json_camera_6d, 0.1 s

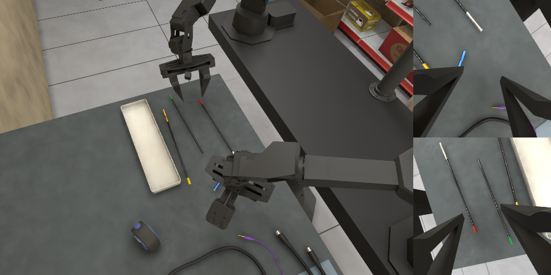R -43 -126 837, 10 79 61, -95 27 -19, 57. L 78 116 706, 7 31 95, 88 43 -21, 57. Camera 737, 4 -55 -84
{"right": {"position": [-0.043, -0.126, 0.837], "rotation": [0.311, 0.559, -0.769, -0.945, 0.266, -0.189], "gripper": 0.057}, "left": {"position": [0.078, 0.116, 0.706], "rotation": [0.473, -0.847, 0.243, 0.878, 0.431, -0.207], "gripper": 0.057}}

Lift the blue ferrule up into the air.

{"right": {"position": [-0.050, -0.098, 0.844], "rotation": [0.378, 0.599, -0.706, -0.922, 0.314, -0.228], "gripper": 0.057}, "left": {"position": [0.062, 0.120, 0.719], "rotation": [0.547, -0.794, 0.265, 0.830, 0.475, -0.292], "gripper": 0.057}}
